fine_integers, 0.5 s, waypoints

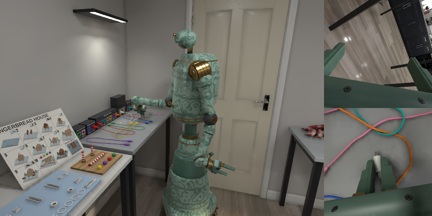R 333 -437 886, -29 -56 -77, -89 46 0, 11. L -166 320 691, -90 31 -32, -2 69 72, 110. Base. Camera 486 1391 1437, -18 -95 -26, -98 18 1
33253,-43739,88553,13063,-21488,4685,1110,-16565,32022,69107,5191,-19080,-8008,11000,0,0,0

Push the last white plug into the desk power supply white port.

31923,-46849,99258,17210,-19395,5204,47,-16596,32024,69104,5194,-19085,-8004,11000,4,0,1
